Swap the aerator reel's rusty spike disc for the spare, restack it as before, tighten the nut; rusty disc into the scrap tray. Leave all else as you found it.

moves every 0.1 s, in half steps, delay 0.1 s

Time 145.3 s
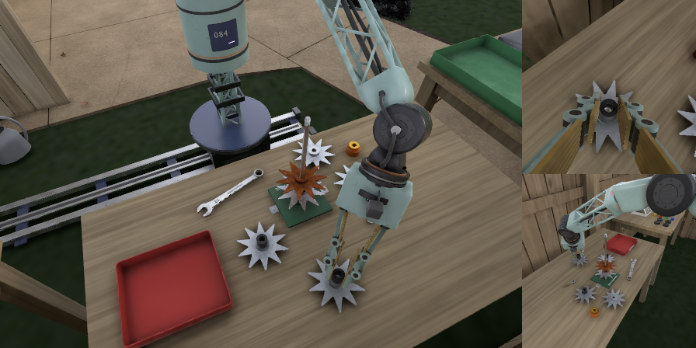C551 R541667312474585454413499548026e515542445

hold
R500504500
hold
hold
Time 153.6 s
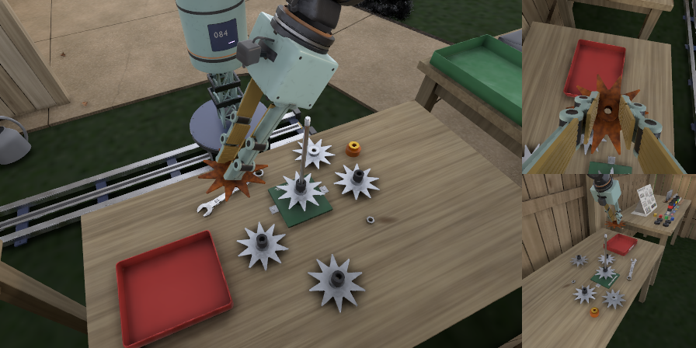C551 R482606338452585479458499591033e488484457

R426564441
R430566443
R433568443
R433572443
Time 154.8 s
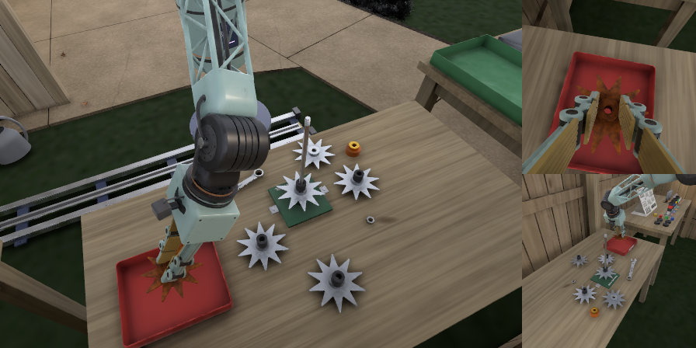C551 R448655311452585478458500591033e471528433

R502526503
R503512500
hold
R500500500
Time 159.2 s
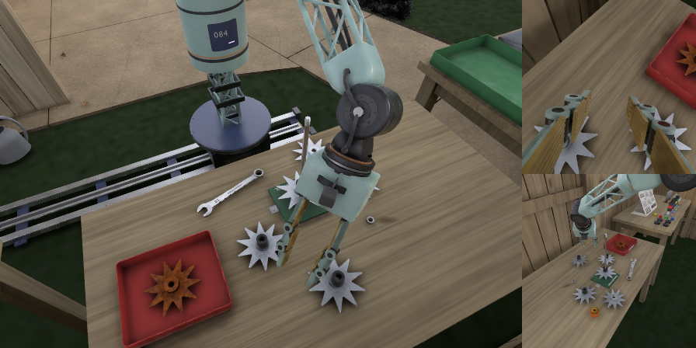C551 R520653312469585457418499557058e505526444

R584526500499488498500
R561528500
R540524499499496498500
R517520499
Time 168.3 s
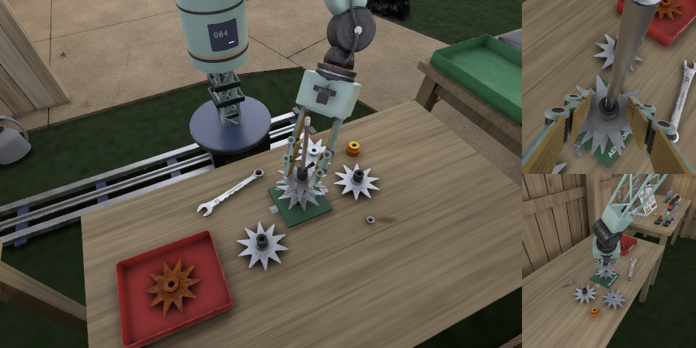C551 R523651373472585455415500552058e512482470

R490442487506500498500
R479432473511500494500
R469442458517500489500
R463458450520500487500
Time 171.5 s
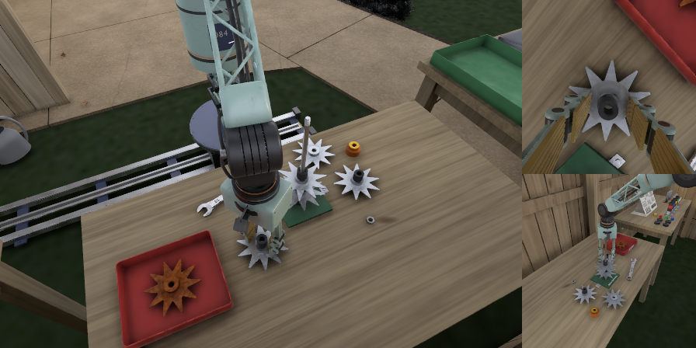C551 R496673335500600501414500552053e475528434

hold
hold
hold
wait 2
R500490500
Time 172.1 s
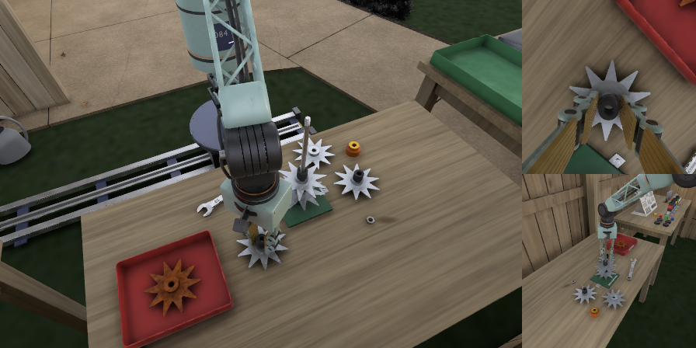C551 R496673335500600501414500552035e475528434

R500472500
R500444500
R501418502
R502402503
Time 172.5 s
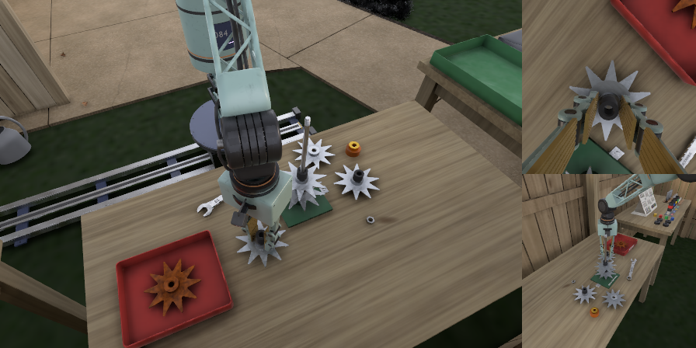C551 R496663335501600500414501552035e475520437

R504394505
R506394508
R509392511501498502500
R510392513
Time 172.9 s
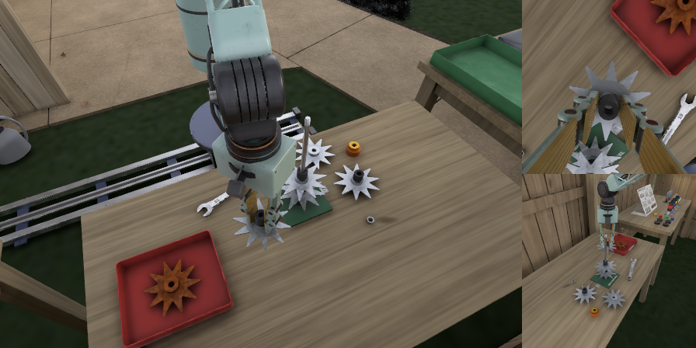C551 R498640337500600499414501551035e475505442

R512394519503498500500
R514396522
R520398525503498500500
R525400531
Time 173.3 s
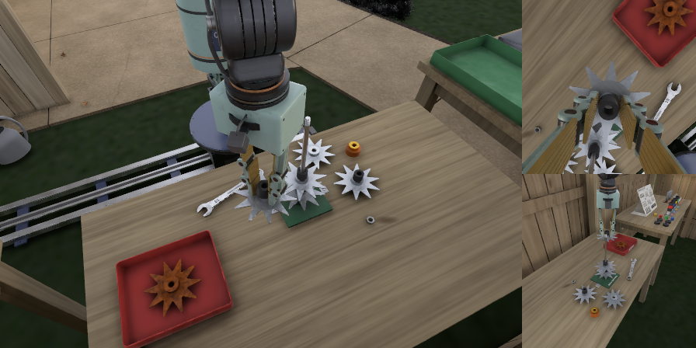C551 R500620341500600499414501551035e475495448

R530404538
R534410547503498500500
R538418552
R540434555503498500500
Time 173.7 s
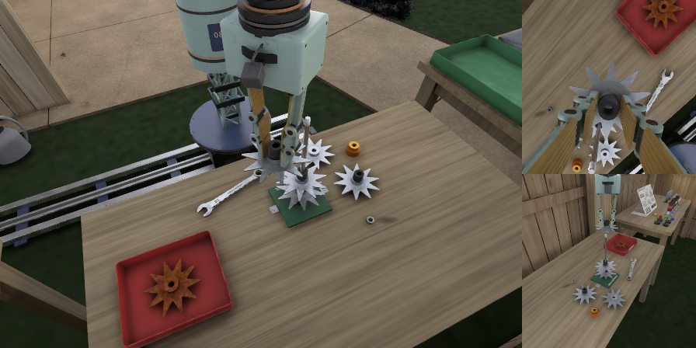C551 R508598351500600499413501549035e478476460

R542446556
R542462556
R542474556
R538490552
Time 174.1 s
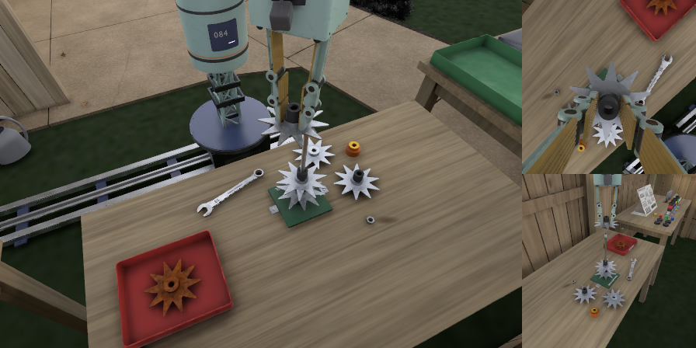C551 R516590363500600499413500549035e482465470

R534498547
R527508535
R519510524502498499500
R508512514
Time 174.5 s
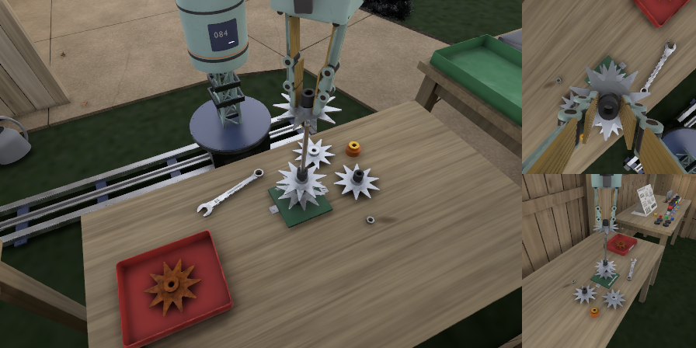C551 R522591371500600500412500548035e485462474

R503508508
R501504502
hold
hold
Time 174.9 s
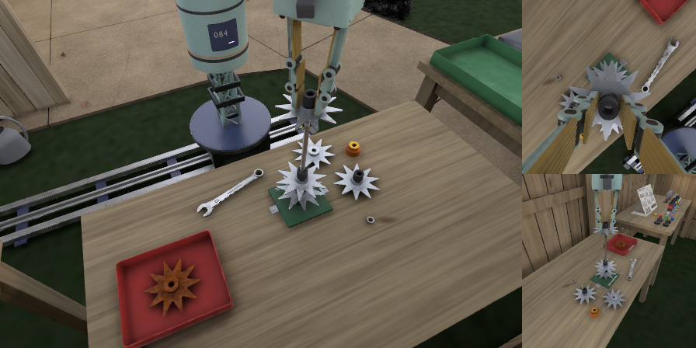C551 R523592372500600500412500548035e485462474

hold
R500508500
R500518500
R500524500
R501524502
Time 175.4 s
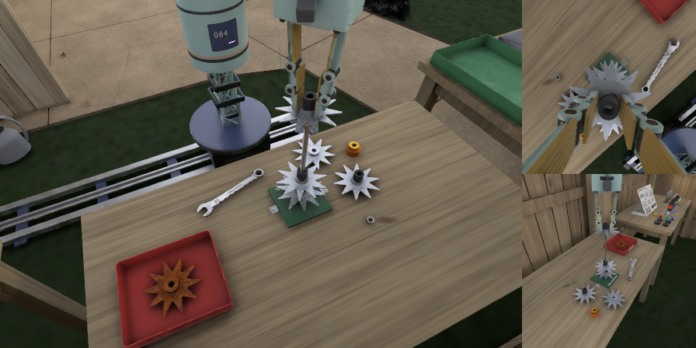C551 R523595372500600500412500548035e485463473

R501524502
R500526500
R500526500
R500530500
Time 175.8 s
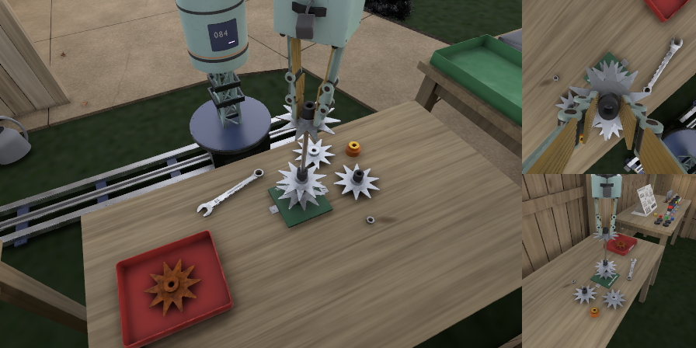C551 R523600372500600500412500548035e486464472

R500546500
R500566500
R500586500
R500594500
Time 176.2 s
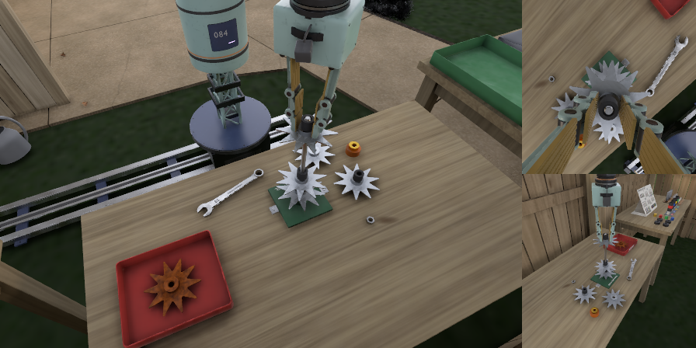C551 R523610372500600500412500548035e487469469

R500596500
R500586500
R500566500
R500548500
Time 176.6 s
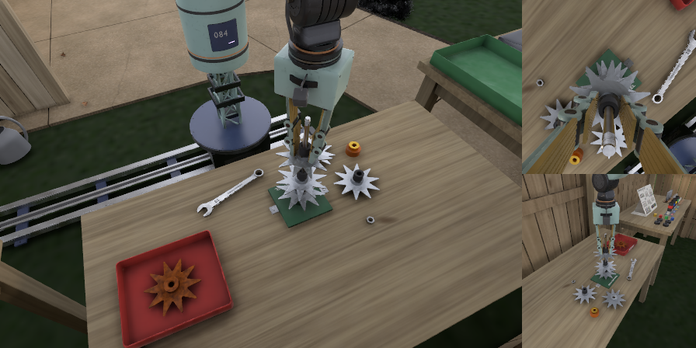C551 R523633372500600501412500548035e490480461

R500530500
R498518501
R498508501
hold
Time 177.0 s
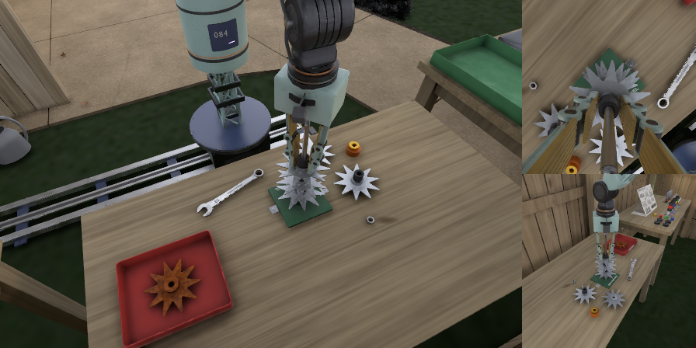C551 R523639372500600500412500548035e490482460

hold
R501502502500500500523
hold
hold
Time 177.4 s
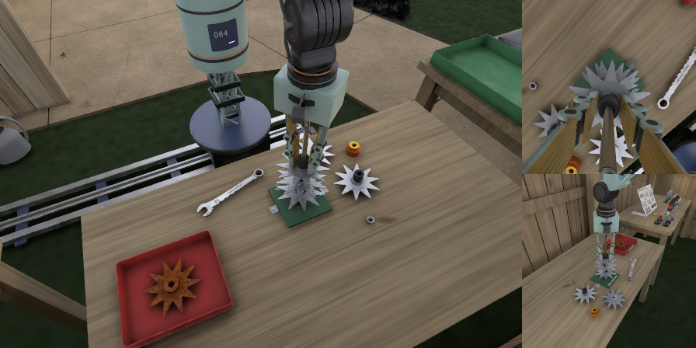C551 R523639372500600500412500548046e490482460

hold
hold
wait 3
R500482500
R500458500
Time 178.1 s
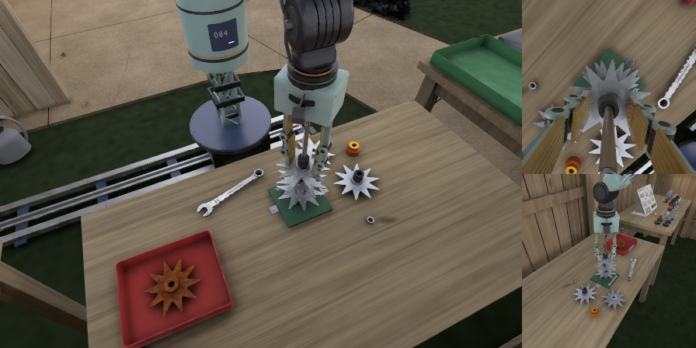C551 R523639372500600500412500548059e490481460

R500426500
R500404497
R500390500
R501386502
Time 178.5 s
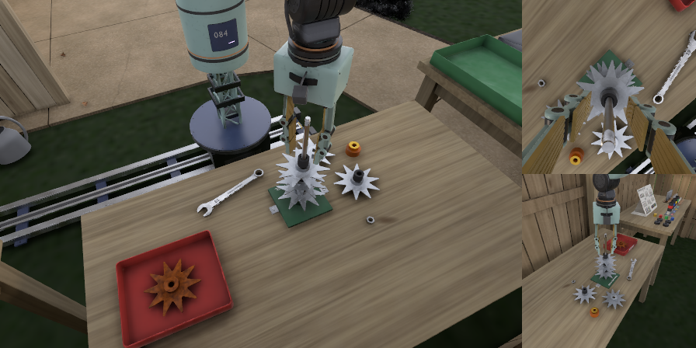C551 R523622372501600499412501548059e488472467

R507386502
R512390503
R525408509
R537436512
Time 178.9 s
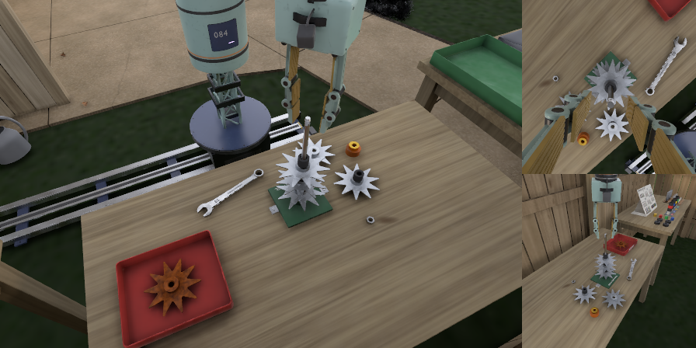C551 R525598373501600499412501548059e487462474

R552472515
R563506519
R571546523
R574570523
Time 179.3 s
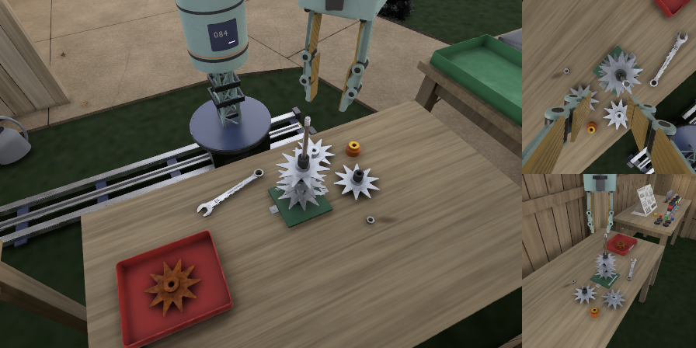C551 R536594376500600500412500548059e494464476

R570586521
R564594521
R559598520
R554598516
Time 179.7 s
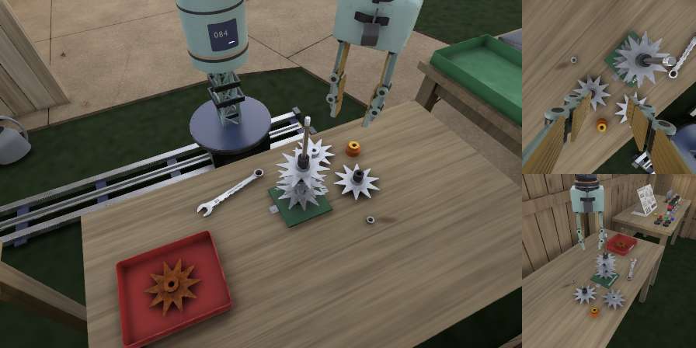C551 R551612381499600500412499548059e505473473

R550600515
R544604514
R540606515
R533606510499500498500
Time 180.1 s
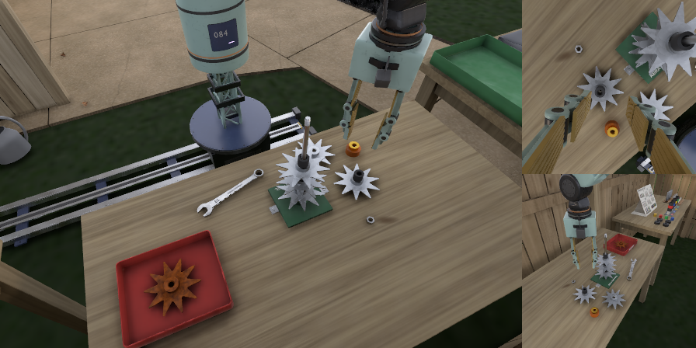C551 R560632384499600501412499548059e512483469

R522602506
R512594503
R504572502
R500552500
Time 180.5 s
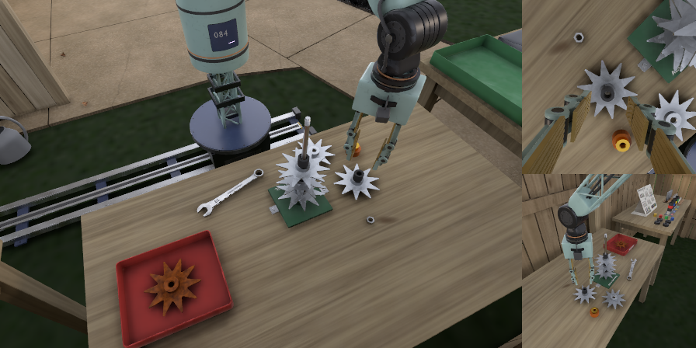C551 R566654386499600501412498548059e518496464

R497530500
R500514500
R500506500
hold
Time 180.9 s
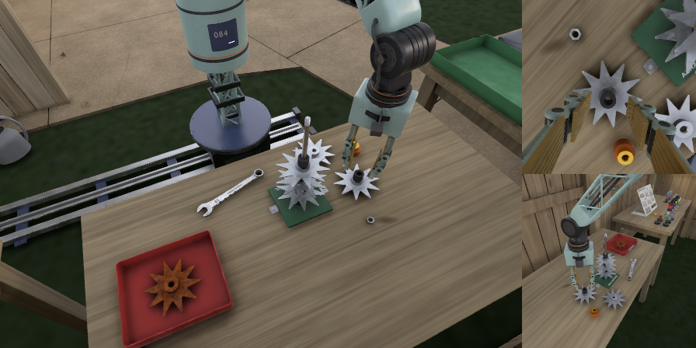C551 R566661386500600501412499548059e519500463

hold
hold
R500512500
R502526499
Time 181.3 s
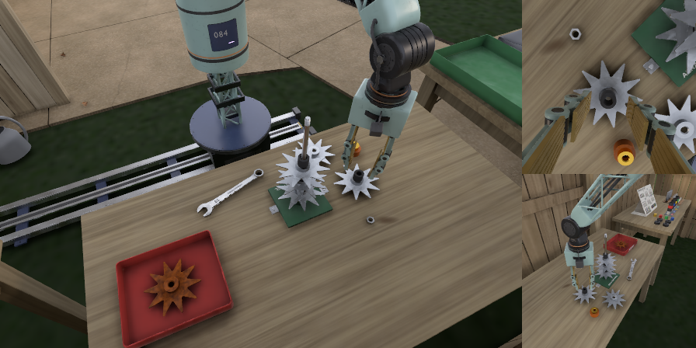C551 R565662386500600500412500548059e519501462

R502544499
R502548499
R500540500
R500524500
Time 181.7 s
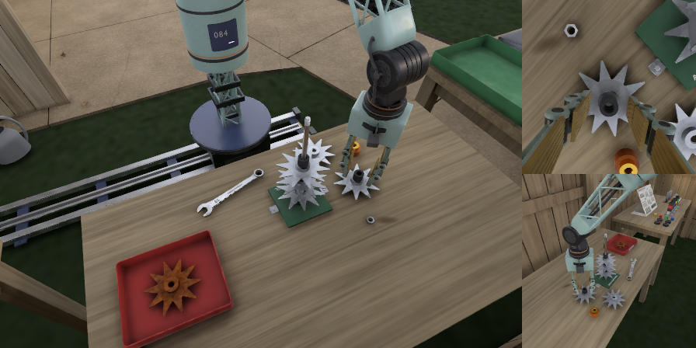C551 R566671386500600501412499548059e521506460

R500508500
R500504500
hold
R500500500500500500466
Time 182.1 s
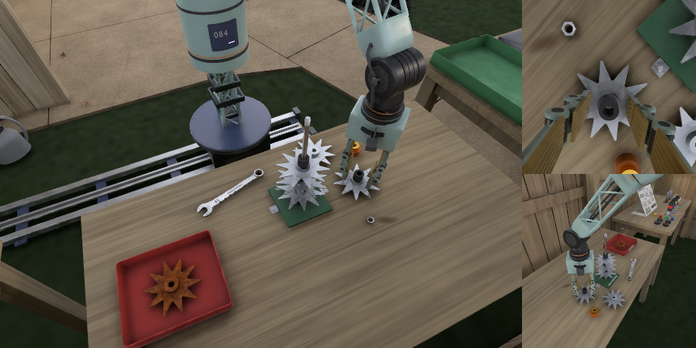C551 R566673386500600500412500548059e521508460

hold
hold
hold
hold
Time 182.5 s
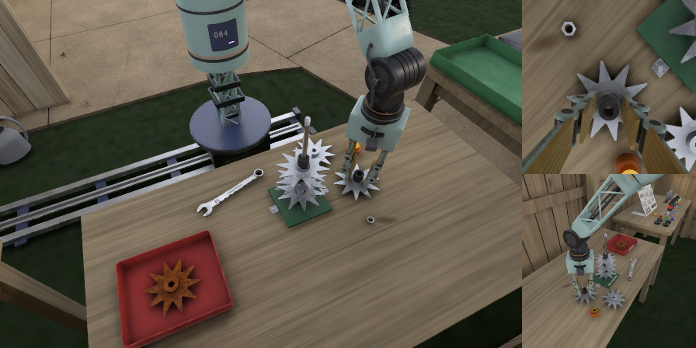C551 R566673386500600500412500548035e521508460

hold
hold
hold
R500488500
R500472500
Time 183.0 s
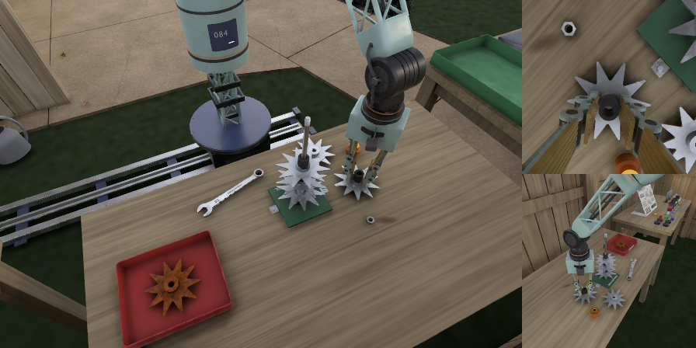C551 R566673386500600500412500548033e521508460

R500444500
R497420500
R494400499
R493394498500498500500
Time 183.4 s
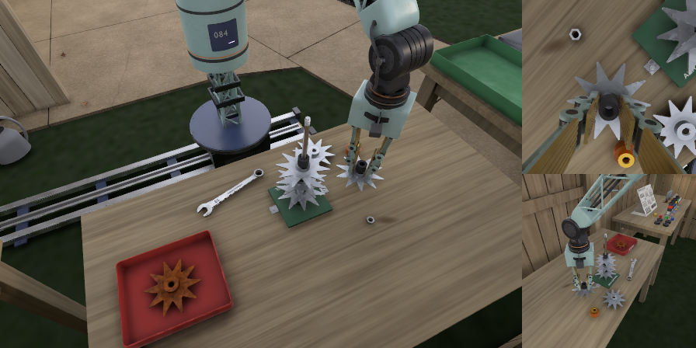C551 R565657386500600499412501548033e518497464

R490394497503496500500
R488394497503496500500
R485396494
R479396493501496502500
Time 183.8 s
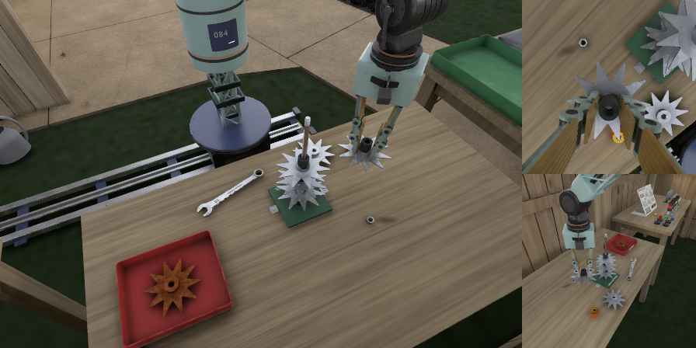C551 R563637385501600500411501546033e514486468

R473396491
R469398489501496502500
R462400487
R456404486501496502500
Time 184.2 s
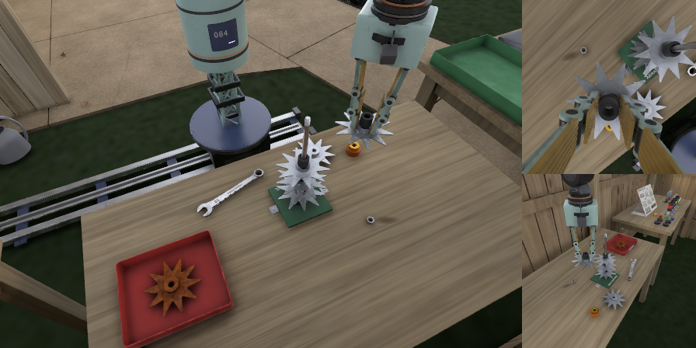C551 R556612383500600499410501543033e506472475

R446410484
R441420480501498502500
R437434478503498500500
R434446478501496502500
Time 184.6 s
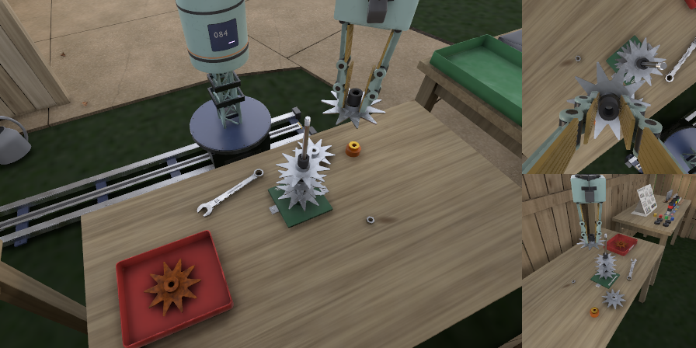C551 R544595379500600500409500541033e496464477

R433464479
R434476481
R440488481
R445500482
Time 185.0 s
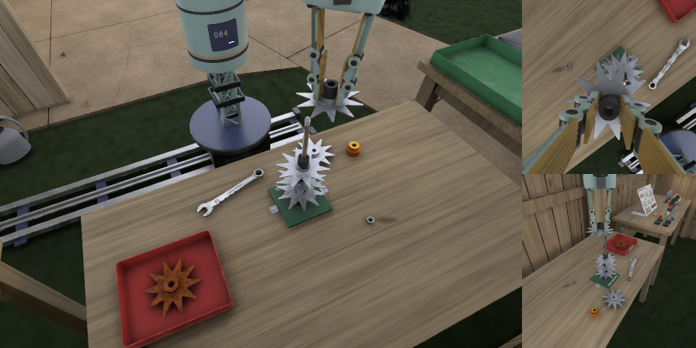C551 R531589375500600500408500540033e490461477

R459510486
R473512491
R486510495
R493508498500498500500
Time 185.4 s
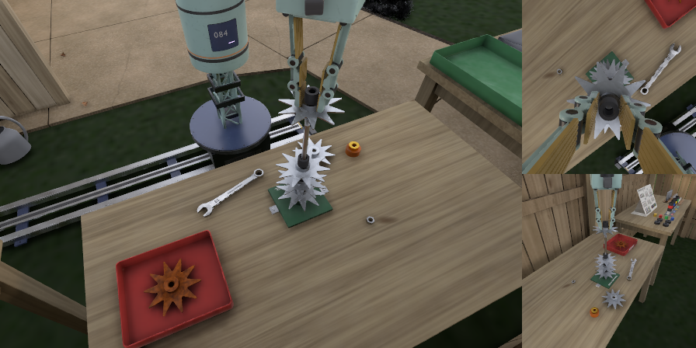C551 R523591372500600501408500540033e485462475

hold
hold
hold
R500508500498502501500
R500520500
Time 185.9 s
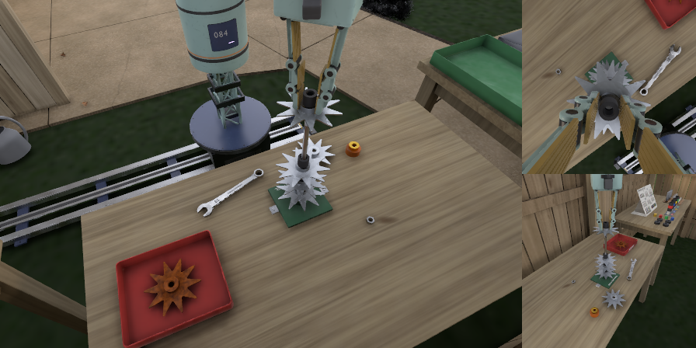C551 R523592372500600501408500539033e485462474

R502528499500502500500
R500530500500502500500
R500530500
R501530502499502498500
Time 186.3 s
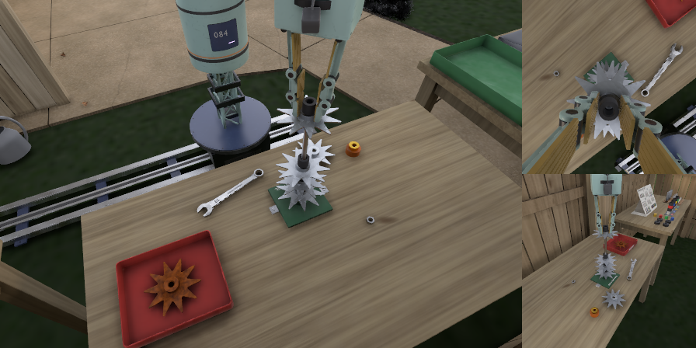C551 R523598372500600500409500541033e486464472

R500534500500504500500
R498546501500504500500
R500570500500506500500
R500586500500506500500
